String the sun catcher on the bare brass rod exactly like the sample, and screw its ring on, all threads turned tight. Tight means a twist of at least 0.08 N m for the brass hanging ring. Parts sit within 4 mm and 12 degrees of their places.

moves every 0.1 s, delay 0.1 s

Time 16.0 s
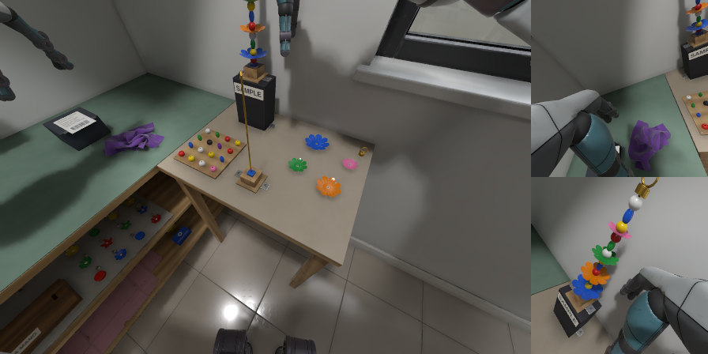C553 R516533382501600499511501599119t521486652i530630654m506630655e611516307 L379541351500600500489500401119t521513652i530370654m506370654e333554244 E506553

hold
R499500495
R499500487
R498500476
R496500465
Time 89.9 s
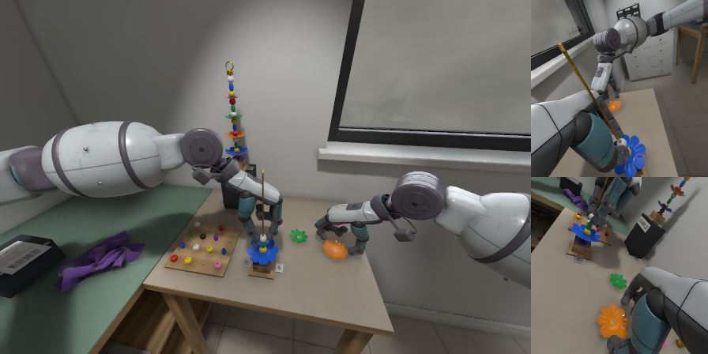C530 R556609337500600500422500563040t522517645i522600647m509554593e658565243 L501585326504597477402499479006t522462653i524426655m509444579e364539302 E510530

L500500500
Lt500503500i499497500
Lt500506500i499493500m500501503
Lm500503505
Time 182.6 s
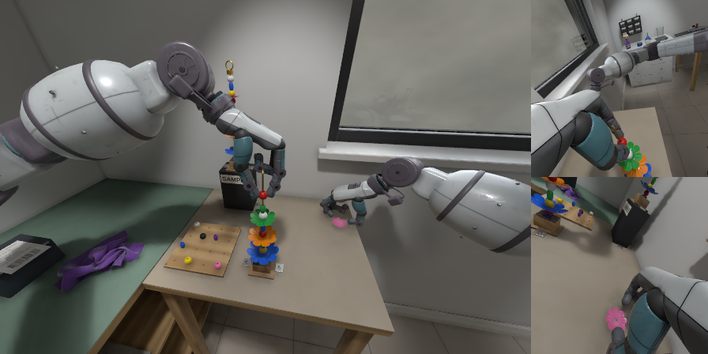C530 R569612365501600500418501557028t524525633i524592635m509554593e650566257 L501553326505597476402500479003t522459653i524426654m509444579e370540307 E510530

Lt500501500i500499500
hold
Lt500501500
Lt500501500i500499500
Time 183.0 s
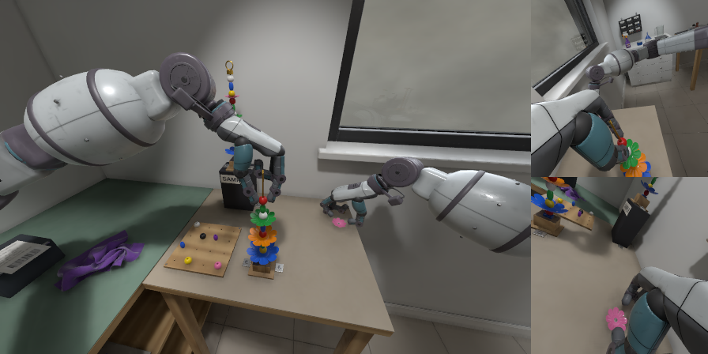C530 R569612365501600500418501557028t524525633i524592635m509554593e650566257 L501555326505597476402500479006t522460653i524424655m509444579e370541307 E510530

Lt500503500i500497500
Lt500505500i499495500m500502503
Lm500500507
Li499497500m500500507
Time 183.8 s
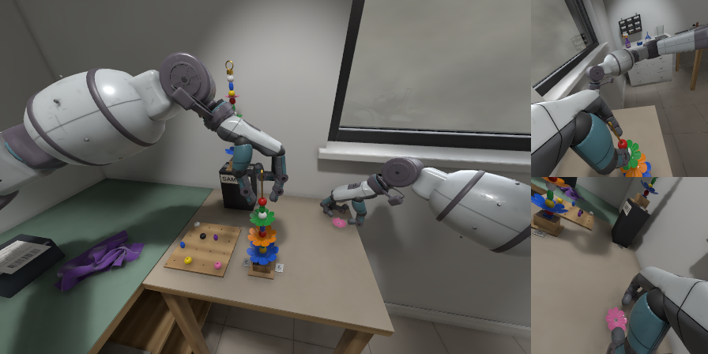C530 R569612365501600500418501557028t524525633i524592635m509554593e650566257 L501555326505597476402500479014t521466653i523418655m509445587e370541307 E510530

Lm500500503
L499499502m500500503
L498494509
L496490517m500500502
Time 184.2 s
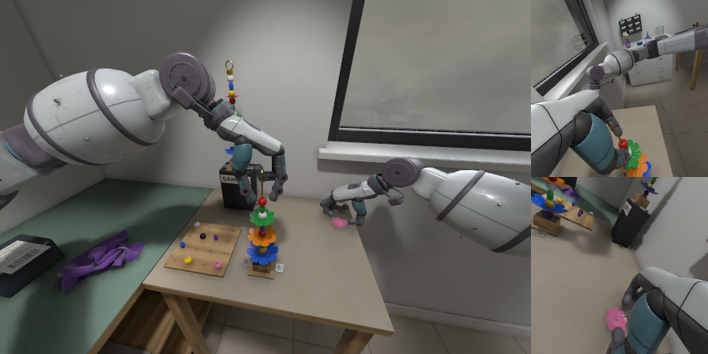C530 R569612365501600500418501557028t524525633i524592635m509554593e650566257 L501555327505597476402500479014t521466653i523418655m509445591e370541307 E510530

L490494526m500501502
L483502530500498500500
L474517517501496500500e479505482
L467530500502494501500
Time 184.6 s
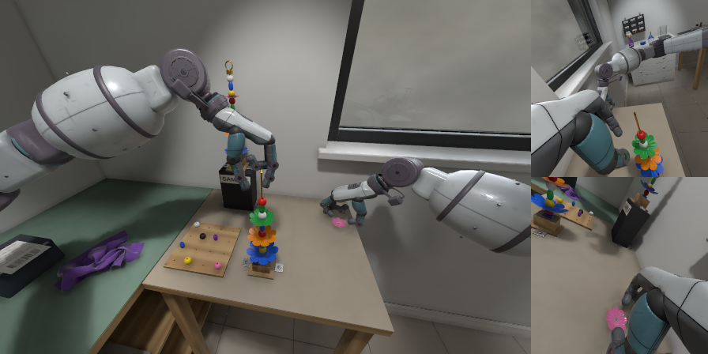C530 R569612365501600500418501557028t524525633i524592635m509554593e650566257 L495554337506597476403501477013t521466653i523418655m509446593e370541307 E510530

L464535490503493501500
L464536489503493501500
L464536491502493501500
L465537492502493501500
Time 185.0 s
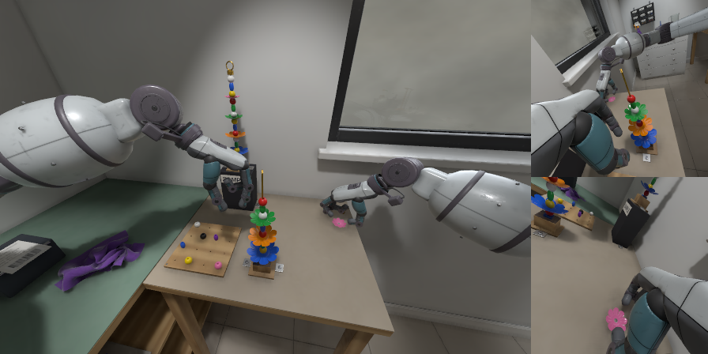C530 R569612365501600500418501557028t524525633i524592635m509554593e650566257 L478571334507598481406500466013t521466653i523418655m509446593e352546288 E510530

L465537491502493501500
L464536490502494501500
L464536491502494501500
L465536491502493501500
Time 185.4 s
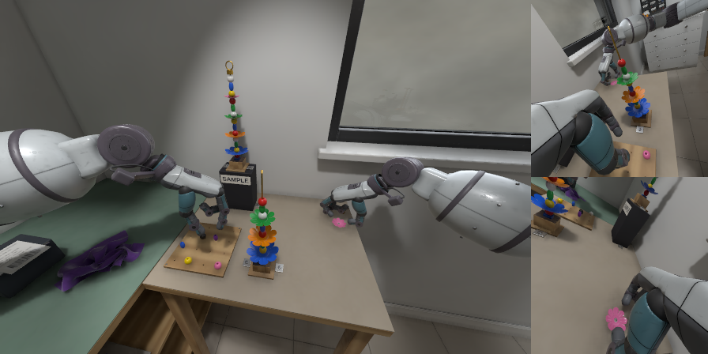C530 R569612365501600500418501557028t524525633i524592635m509554593e650566257 L465585331507599485409500458013t521466653i523418655m509446593e342548274 E510530

L467535491502494501500
L470532492502495501500
L477527495
L485522497500498500500
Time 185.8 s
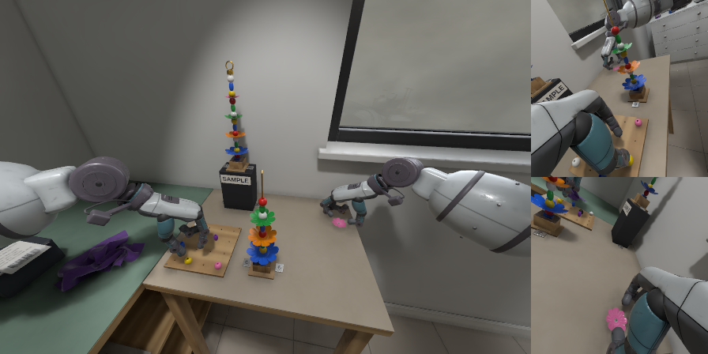C530 R569612365501600500418501557028t524525633i524592635m509554593e650566257 L451600327507599488413500451013t521466653i523418655m509446593e334546256 E510530

L492513499500499500500
hold
hold
hold
hold
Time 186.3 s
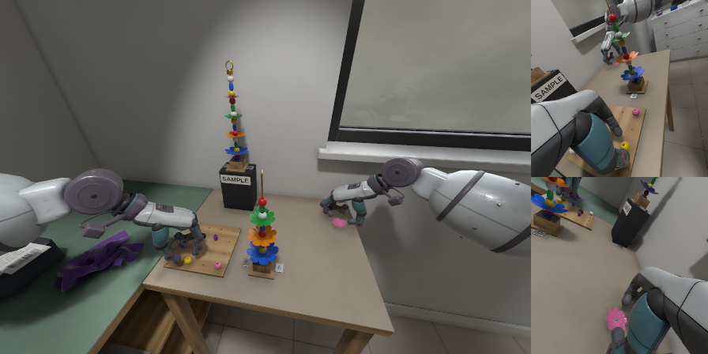C530 R569612365501600500418501557028t524525633i524592635m509554593e650566257 L448604327508599488413501450013t521466653i523418655m509446593e332545251 E510530

hold
R500502500
R501505501500499500500
R501506501
R500506501
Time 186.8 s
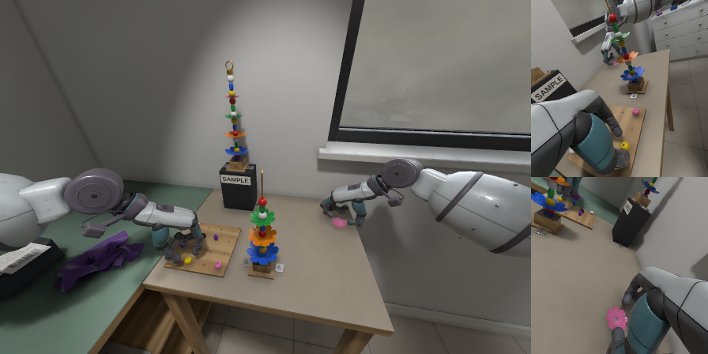C530 R569613365501600500417501556028t524525633i524592635m509554593e650566257 L448604327507599488413501450013t521466653i523418655m509446593e332545251 E510530

R500506500
R500506499
R500505500
R500505500
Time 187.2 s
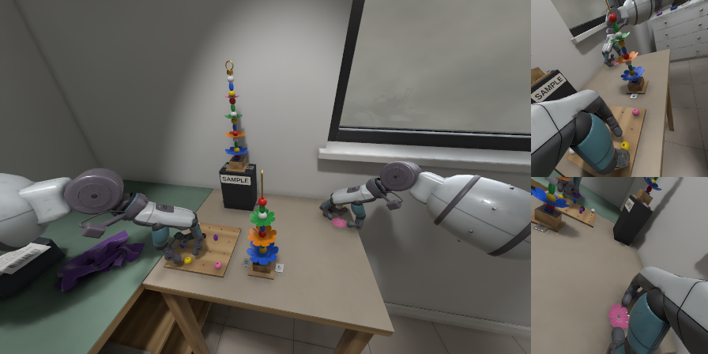C530 R569616365501600500417501556028t524525633i524592635m509554593e650568257 L448604327507599488413501450013t521466653i523418655m509446593e332545251 E510530

R500506500
R500500500
hold
hold
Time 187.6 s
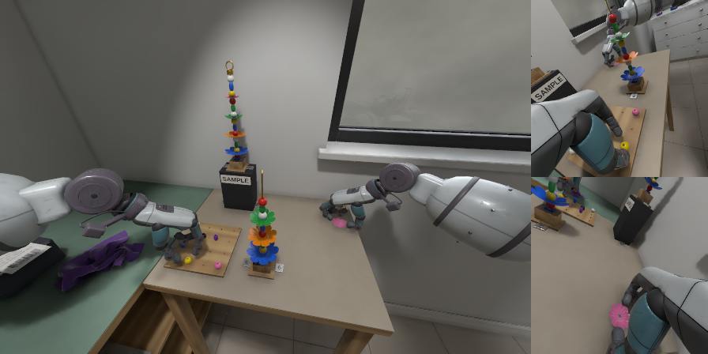C530 R569616365500600500417501556028t524525633i525592635m509554593e650568257 L448604327508599488413501450013t521466653i523418655m509446593e332545251 E510530

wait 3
Ri500499501
Rt500503500i500496500
Rt500504500i500495500
Rt500505500i500495500
Rt500504500i500495500
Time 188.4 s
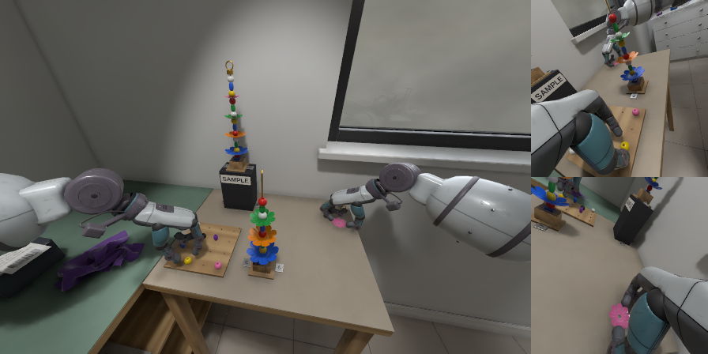C530 R569616365501600500417501556023t524528633i525588635m509554593e650568257 L448604327507599488413501450013t521466653i523418655m509446593e332545251 E510530

Rt500500499i500499500
Rt500502499i500498499m500500498
Rm500499496
R500501500t501503500i501497499
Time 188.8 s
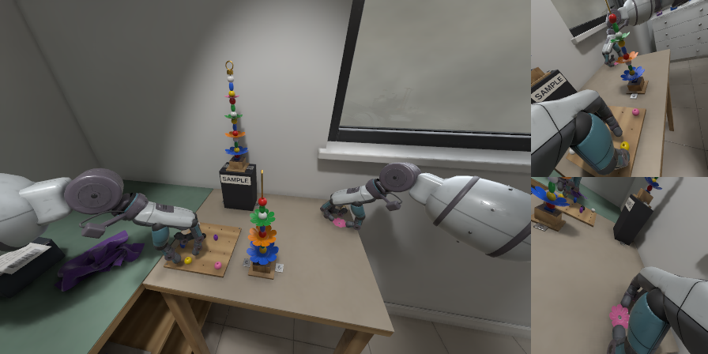C530 R569616365501600500417501556022t524529633i525587635m509554591e650568257 L448604327507599488413501450013t521466653i523418655m509446593e332545251 E510530

Rm500500496
Ri501496499m500500496
hold
Rm500501497
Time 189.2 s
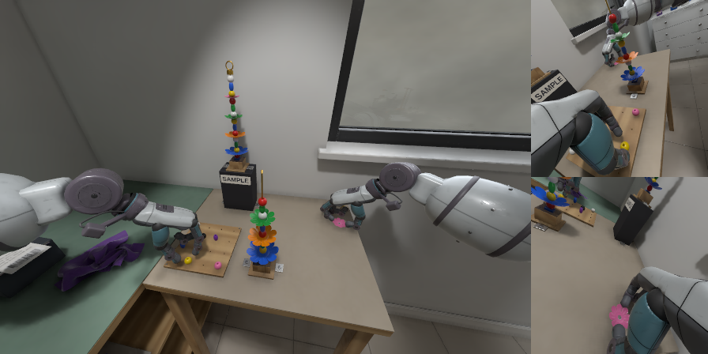C530 R569616365501600500417501556020t524529633i526585634m509554586e650568257 L448604327507599488413501450013t521466653i523418655m509446593e332545251 E510530

Rt500503500i500498500
hold
hold
R500498500t500503499i500496499
R500494500
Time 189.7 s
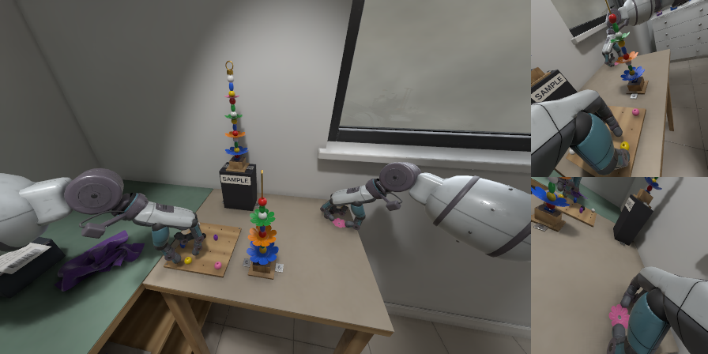C530 R569616365501600500417501556020t524530633i526585635m509555584e650568257 L448604327507599488413501450013t521466653i523418655m509446593e332545251 E510530

R499485500t500504499m500500499
R497477498500499500500t500502499i500497499m500500498
R489468493500495500500m500500499
R480462488500492500500e498487508
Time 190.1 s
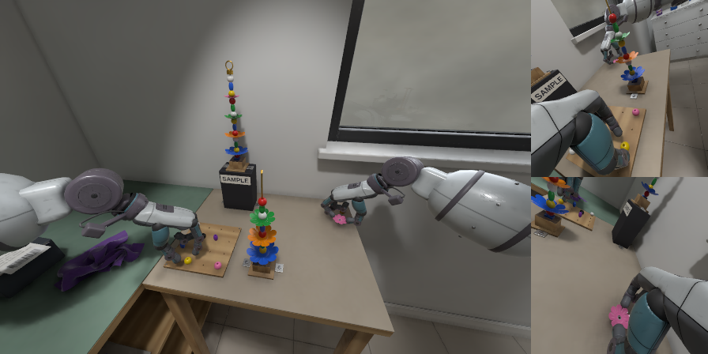C530 R568609364501600500416501555020t524530634i525585635m509555582e650565258 L448604327507599488413501450013t521466653i523418655m509446593e332545251 E510530

R474459485500490500500t500503499m500500501e496484512
R471459484499489500500i501496499e494484514
R471459483499489500500t500504499i501495499m500500499
R472458483500489500500m500500497
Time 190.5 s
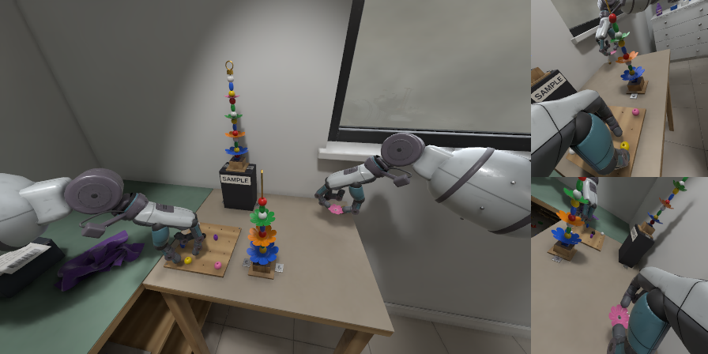C530 R559593359501600500410501544020t524530634i525585635m509555583e649560262 L448604327507599488413501450013t521466653i523418655m509446593e332545251 E510530

R472459484500489500500t500505498i500494498
R471459484499489500500t501506498i501493498m500501498e488484519
R471459484499489500500t500506498m500501498e487482520
R472458484499489500500e486482520
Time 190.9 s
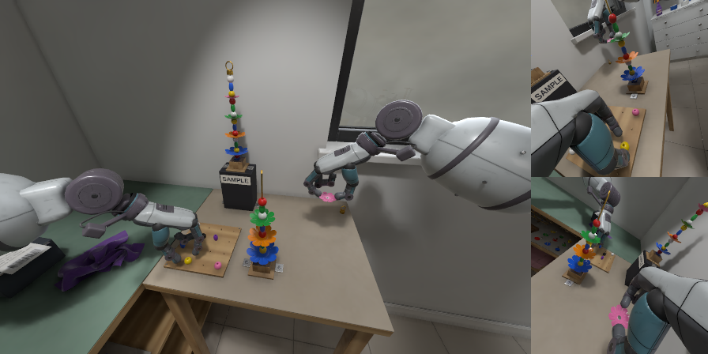C530 R546575352501600501404501528020t524530634i525585636m509555580e644554269 L448604327507599488413500450013t521466653i523418655m509446593e332545251 E510530

R472459483499489501500e484482520
R472459483499489501500e483481520
R472459484499489500500e481481521
R471459484500489500500e479481522
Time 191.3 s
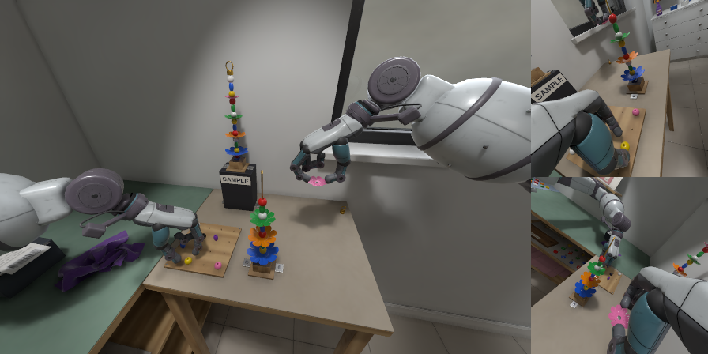C530 R534557344500600500401500512020t524530634i526585636m509556579e638546277 L448604327507599488413501450013t521466653i523418655m509446593e332545251 E510530

R470460483500489500500i501494498e478479521
R469463481499489500500t500505498i500495498e476480521
R465470479499492500500t500504498e478482518
R460481477500495500500t500503499i500496499m500499502e478486517
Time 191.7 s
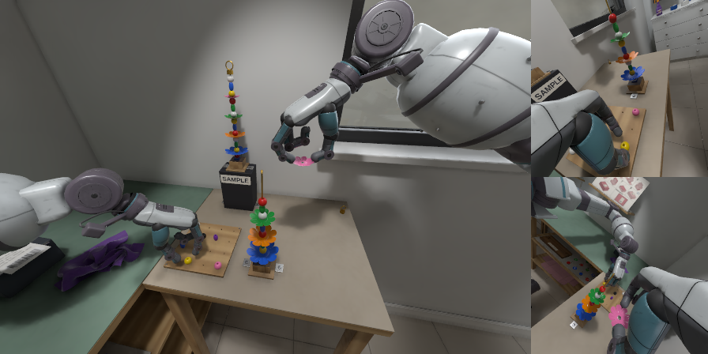C530 R521540337501600500400501495020t524530634i525585636m509556579e628537286 L448604327507599488413500450013t521466653i523418655m509446593e332545251 E510530

R459490476m500499503e481490514
R461496477m500499503e483493512
R473503484t500504499i501496498m500500502e488497508
R486510492499500501500i501495498
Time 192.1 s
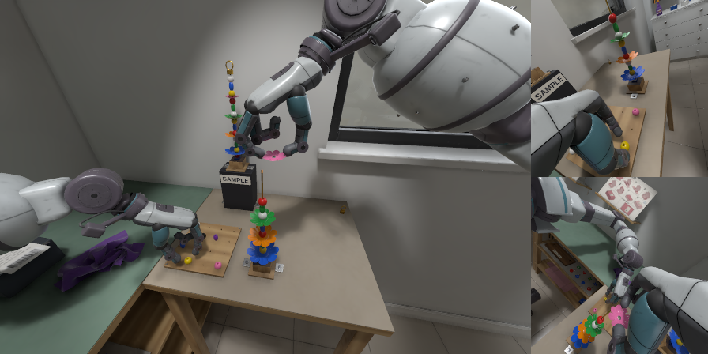C530 R504534327501600501400501491020t524530634i525585636m509555581e620531293 L448604327507599488413501450013t521466653i523418655m509446593e332545251 E510530

R495509497i501496498m500500499
Rt500503499m500500501
hold
R500500500
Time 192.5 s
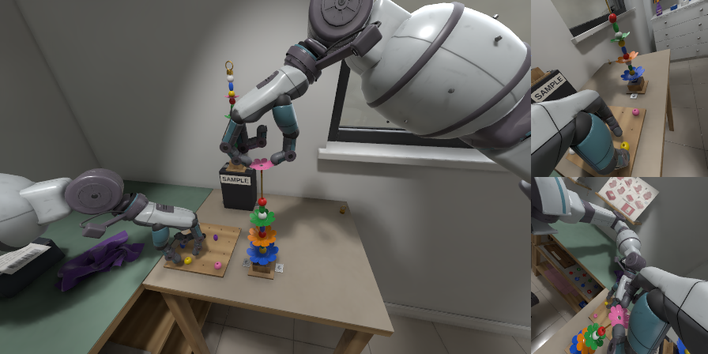C530 R500537325501600500400501491020t524530634i526585636m509555582e618533294 L448604327507599488413500450013t521466653i523418655m509446593e332545251 E510530

Rm500500501
R500502500
R500503500
R500504500
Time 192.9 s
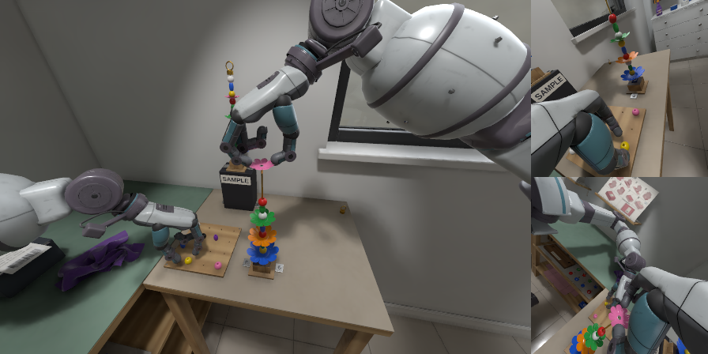C530 R500537325500600500400500491020t524530634i526585636m509555584e618533294 L448604327507599488413501450013t521466653i523418655m509446593e332545251 E510530

R500505500
R500506500
R500505501
R500503500
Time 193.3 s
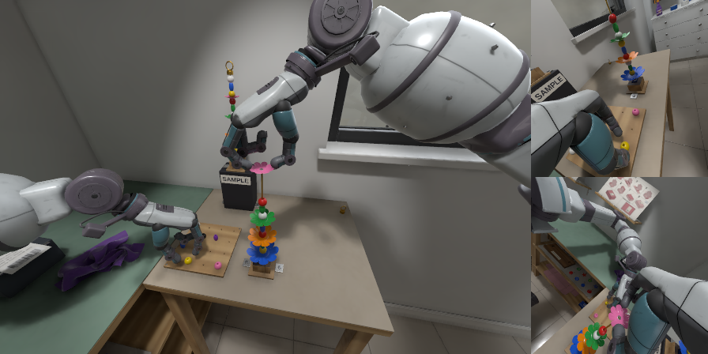C530 R500539325500600500400500491020t524530634i526585636m509555584e619535294 L448604327507599488413501450013t521466653i523418655m509446593e332545251 E510530

R500501500
hold
hold
R500508500
R500517500
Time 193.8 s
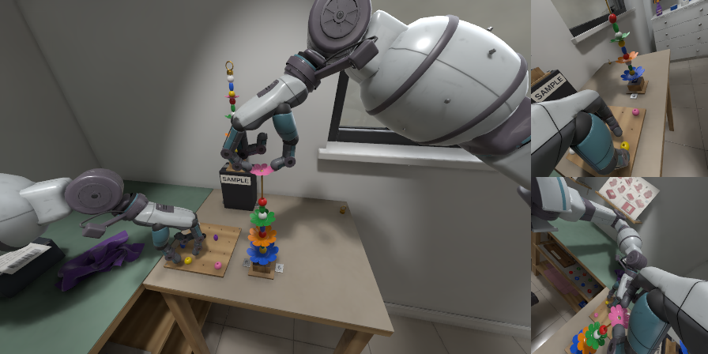C530 R500540325500600500400500491020t524530634i526585636m509555584e619535294 L448604327507599488413501450013t521466653i523418655m509446593e332545251 E510530

R500526500
R500529500e506514496
R500526500
R501519500
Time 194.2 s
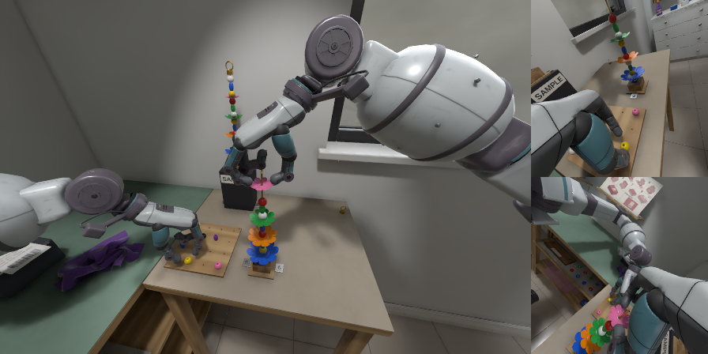C530 R500550325501600500400500491020t524530634i526585636m509555584e620541293 L448604327507599488413501450013t521466653i523418655m509446593e332545251 E510530

R500510500t500501499i500499499m500500502
Rt500497500i499504499m500499506
Rt500494500i499507500m500500507
Ri499507500m500500507
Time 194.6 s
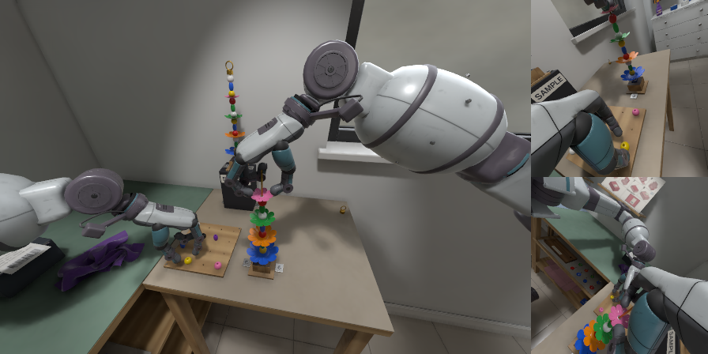C530 R500555325500600500400500491021t524529634i525586635m509554586e621544292 L448604327507599488413501450013t521466653i523418655m509446593e332545251 E510530

Ri499504500
Ri500501500
hold
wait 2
R500491501
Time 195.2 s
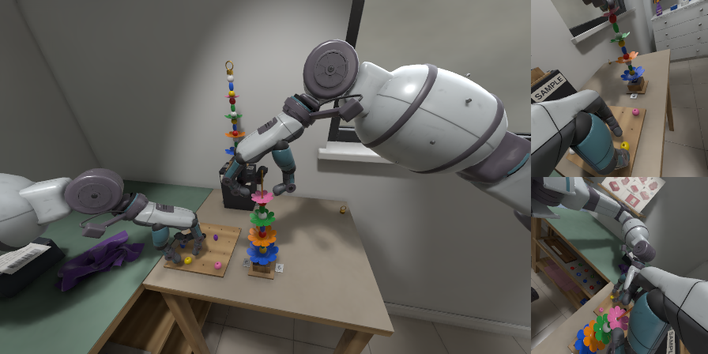C530 R500555325500600500400500491029t524524634i524592635m509554593e621543292 L448604327507599488413501450013t521466653i523418655m509446593e332545251 E510530

R500482503
R499481516
R500487528e490490507
R513493529
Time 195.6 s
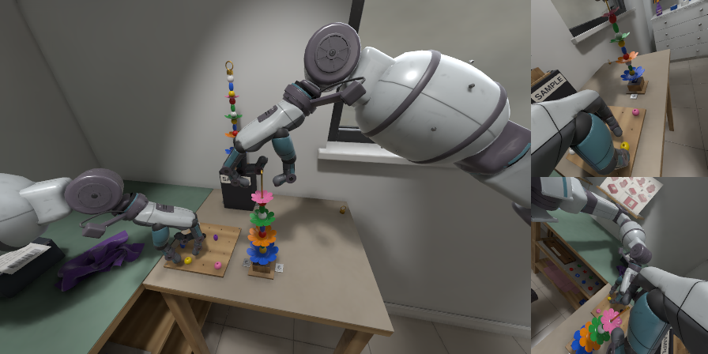C530 R500549328500600500400500491029t524524634i525592635m509554593e619541294 L448604327507599488413501450013t521466653i523418655m509446593e332545252 E510530

R529496521
R543498508
R549499497e533505475
R550500491e534504472
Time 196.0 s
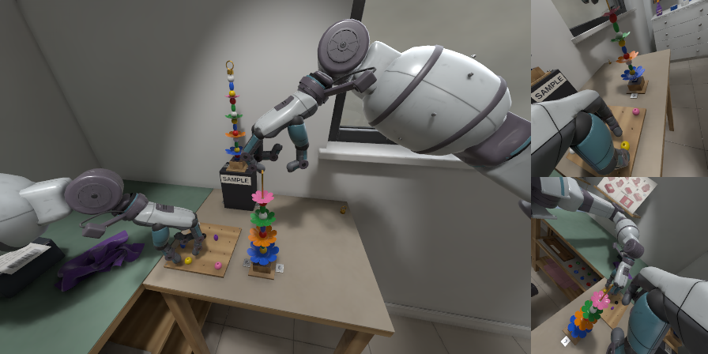C530 R513547336500600500400500491029t524524634i525592635m509554593e627541288 L448604327508599488413501450013t521466653i523418655m509446593e332545251 E510530

R547500491e530504473
R536500494
R525500496
R512500498
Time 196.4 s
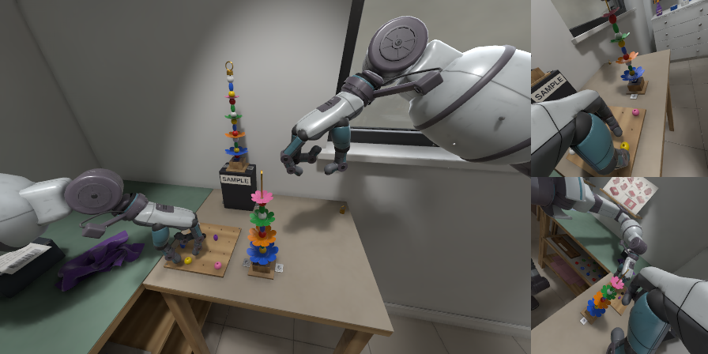C530 R531547333500600500400500491029t524524634i525592635m509554593e637543279 L448604327508599488413501450013t521466653i523418655m509446593e332545251 E510530

hold
hold
hold
hold
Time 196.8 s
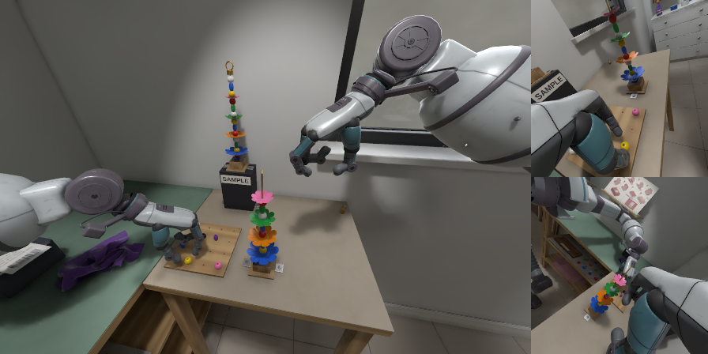C530 R533547333500600500400500491029t524524634i525592635m509554593e637543278 L448604327508599488413501450013t521466653i523418655m509446593e332545251 E510530

Rt500500501i500501503m500500501
Rt501494509i500509512m499501514
Rt500481518i502523518m498512538
Rt502471517i506531514m499546555
Rt498471508i508524505m501571543
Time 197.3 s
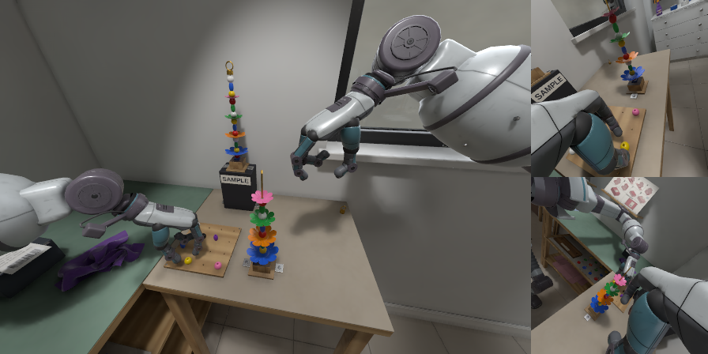C530 R533547333500600500400500491044t525516644i524605649m508556612e637543278 L448604327507599488413501450013t521466653i523418655m509446593e332545251 E510530

Ri507510500m502561520
Rt497493499i504503499m502532502
Rt498497499m501510499
hold
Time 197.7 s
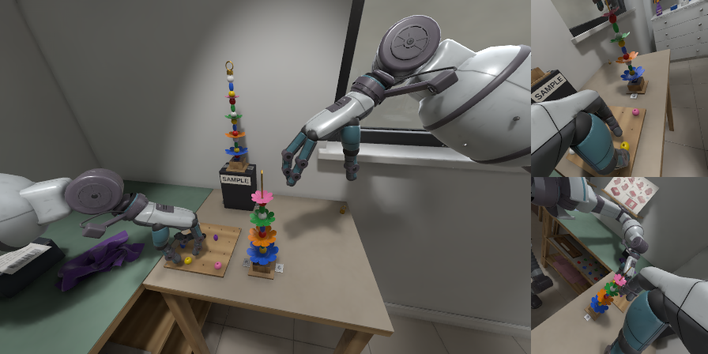C530 R533547333500600500400500491119t523488652i533628654m508627655e637543278 L448604327507599488413501450013t521466653i523418655m509446593e332545251 E510530

hold
Rt500504501i500498500m500496500
Rt500508501i500495500m500492500
Rt500511501i500493499m500490500
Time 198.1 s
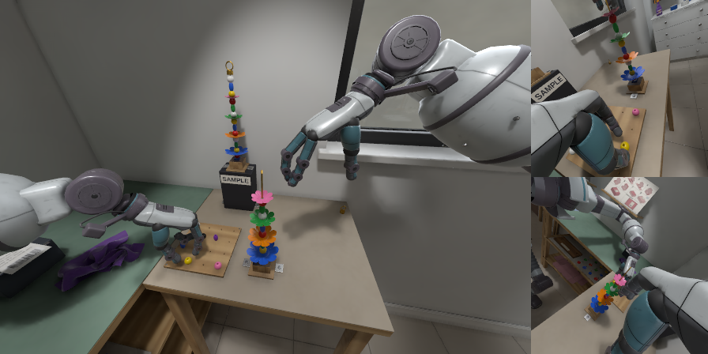C530 R533547333500600500400500491115t522489653i533622656m509627654e637543278 L448604327507599488413501450013t521466653i523418655m509446593e332545251 E510530

Rt500511500i501496498m500490500
Rt500510500m500490500
Rt500510500i500496499m500489500
Rt500510500i500493500m500489500
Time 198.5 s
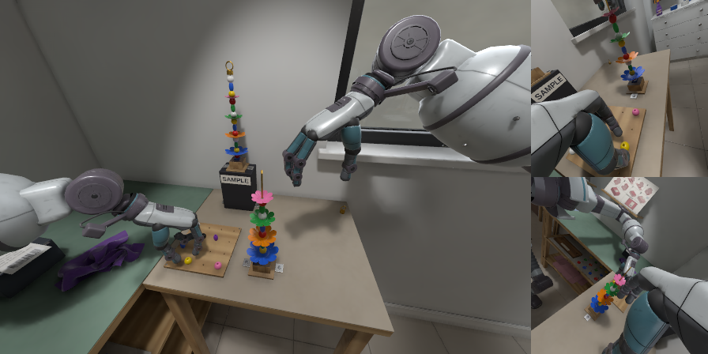C530 R533547333500600500400500491091t522503653i534615655m509614654e637543278 L448604327507599488413501450013t521466653i523418655m509446593e332545251 E510530

Rt500511500i500491500m500489500
Rt500511500i500490500m500489500
Rt500510500i500490500m500489500
Rt500509500i500489500m500489500
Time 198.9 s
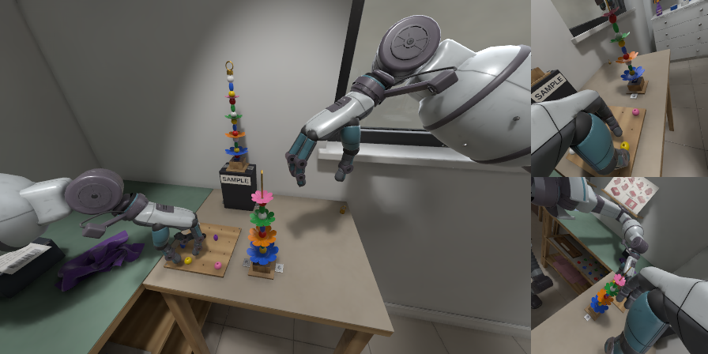C530 R533547333500600500400500491065t522516653i534604655m509600654e637543278 L448604327507599488413501450013t521466653i523418655m509446593e332545251 E510530

Rt500509500i500489500m500489500
Rt500509500i500489500m500494500
Rt500509500i500489500m500495500
Rt500502500i500495500m500496500
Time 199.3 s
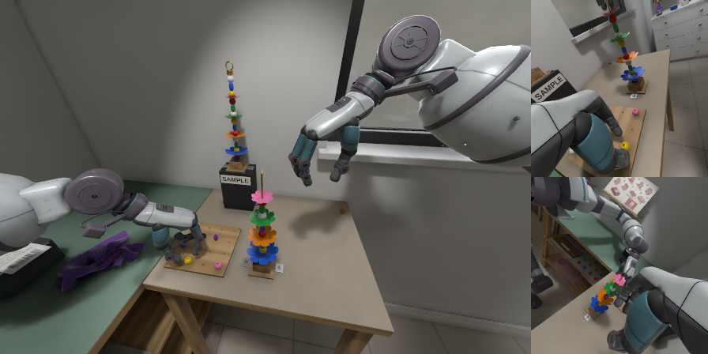C530 R533547333500600500400500491041t522527653i534590655m509588654e637543278 L448604327507599488413501450013t521466653i523418655m509446593e332545251 E510530

Rt500503500i500496500
Rt500504499i500497499m500497499
Rt499500500i500498500m500499500
Rt500501500i500499500
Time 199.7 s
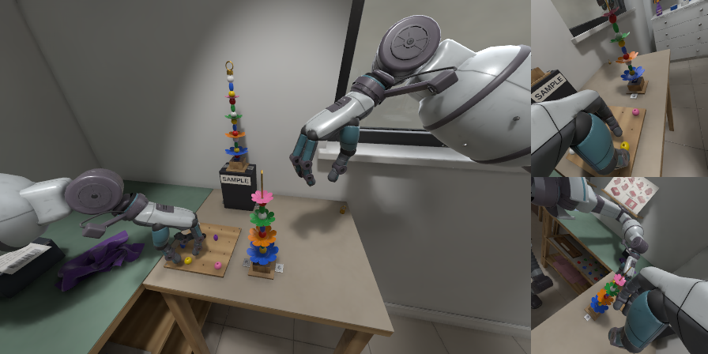C530 R533547333500600500400500491031t522532653i534584654m509584654e637543278 L448604327507599488413501450013t521466653i523418655m509446593e332545251 E510530

Rt500506499i500497500m500497500
Rt500501500i500501500m500501500
Rt500499500m500501500
Ri500502500
hold
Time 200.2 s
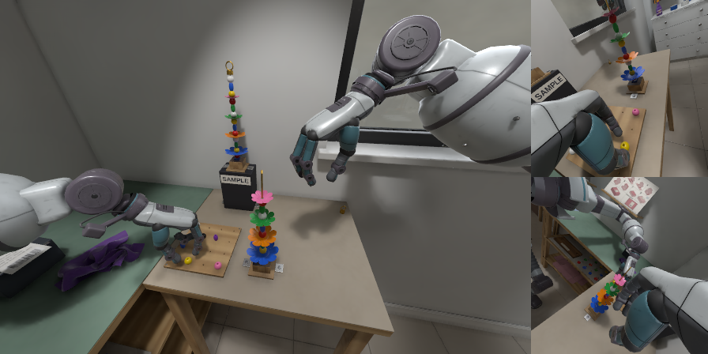C530 R533547333500600500400500491030t521534653i534584655m509584654e637543278 L448604327507599488413501450013t521466653i523418655m509446593e332545251 E510530

R504505503500502500500
R509512509501504500500
R516522516501507500500
R523531523501511500500e513512485
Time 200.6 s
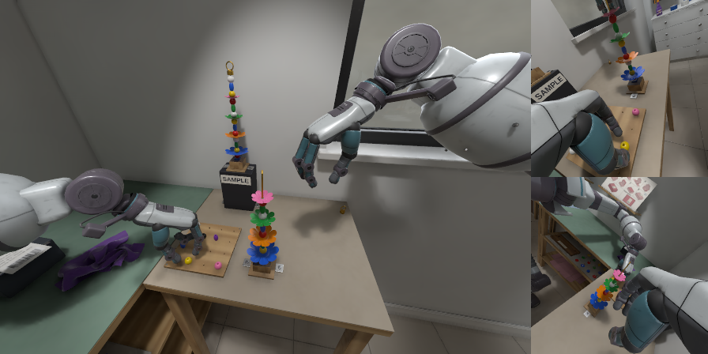C530 R537552336501600500400501497032t521532653i534584654m509584654e640546276 L448604327508599488413501450013t521466653i523418655m509446593e332545251 E510530

R528537528501513499500e514513483
R529538529502513499500e513514483
R528538528502513499500e511513485
R528538528502513499500e510515485
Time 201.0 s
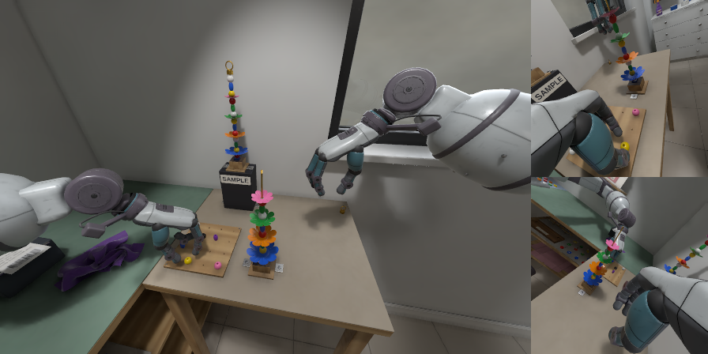C530 R547566347502600501401502514032t521532653i534584654m509584654e643550270 L448604327507599488413501450013t521466653i523418655m509446593e332545251 E510530

R527534527502513499500e508512487
R525529525502515499500e507508489
R521522522503517499500e508506488
R518517518503518499500e508503488
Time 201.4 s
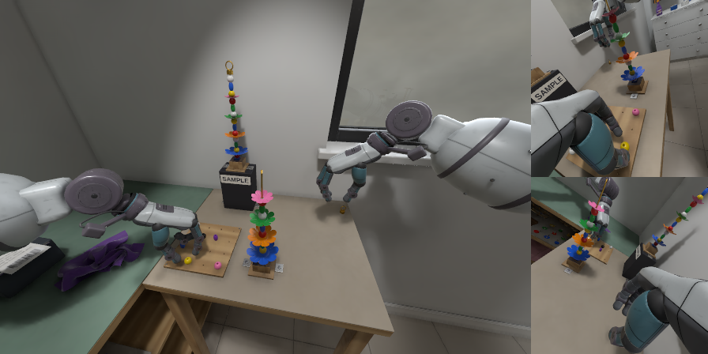C530 R560581359504600503407502537032t521532653i534584654m509584654e648555264 L448604327507599488413501450013t521466653i523418655m509446593e332545251 E510530

R516512516503519499500
R515511516503519499500
R515511516503519498500
R515511516502519498500
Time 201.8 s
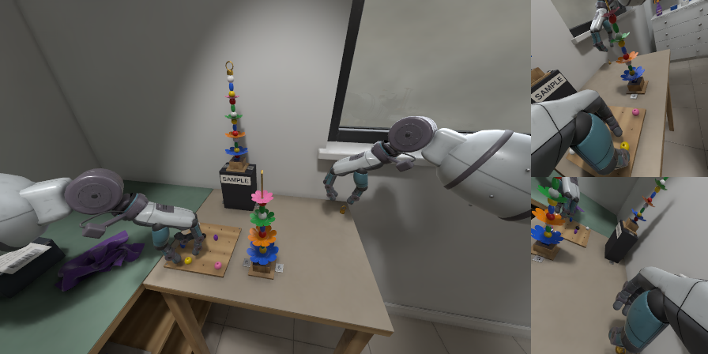C530 R566586365506600504419503559032t521532653i534584654m509584654e650556261 L448604327508599488413501450013t521466653i523418655m509446593e332545251 E510530

R514510516503519499500
R515510516503519499500
R515510516503519499500
R515511517503519499500e500499500
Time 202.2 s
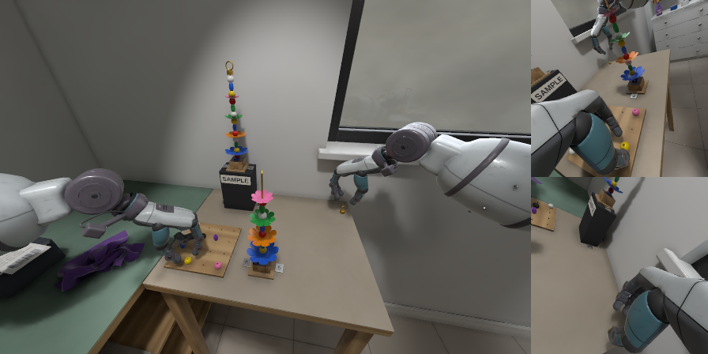C530 R573591372509599505439502579032t521532653i534584654m509584654e650557260 L448604327507599488413501450013t521466653i523418655m509446593e332545251 E510530

R514511516502519498500
R514511515502518498500
R512514514502514499500
R511518512
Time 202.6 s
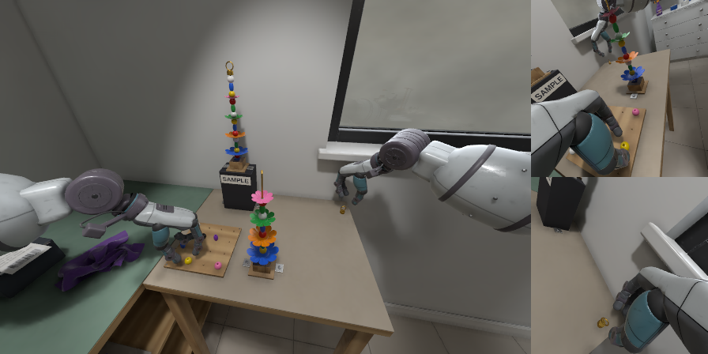C530 R580596379513599504463501593032t521532653i534584654m509584654e650557260 L448605327507599488413501450013t521466653i523418655m509446593e332545251 E510530

R508516508
R504508504
hold
hold
